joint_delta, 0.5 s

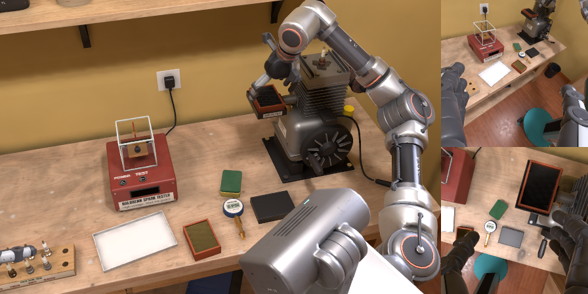R joints 106 50 -69 78 -98 106 -65, 624 -365 1277, 37 -2 -93, 0 -100 2, 100, tips 0 -59 145, 23 58 146, 0 58 146, -23 58 146. L joints 61 69 -11 92 -55 95 -112, 454 378 1364, 34 -81 -48, -87 -46 16, 126, tips 0 76 145, 23 -74 147, 0 -74 147, -23 -74 147. Torso joints 713. Base. Camera -160 318 2012, 62 -41 -68, -56 -83 -1

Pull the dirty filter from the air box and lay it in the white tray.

R480449463340436492573501t500499500i500500499m500500499r500500499 L499501501500501500500500
